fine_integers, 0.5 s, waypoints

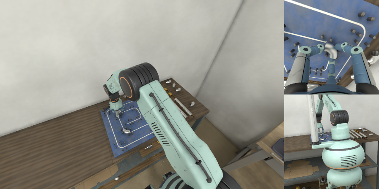R 563 111 835, -1 0 -100, 97 -25 -1, 26, tips 0 -21 146, 17 10 145, -19 12 147. Base. Camera 45 173 1528, 63 -32 -71, -45 -89 0
56271,11116,83540,-24761,-19281,70,2569,0,-2078,14585,1657,978,14479,-1902,1205,14656,0,0,0

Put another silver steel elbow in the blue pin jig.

56274,11106,82766,-24878,-19212,32,2566,0,-2180,14587,1761,1078,14479,-1998,1311,14659,-70,36,-2
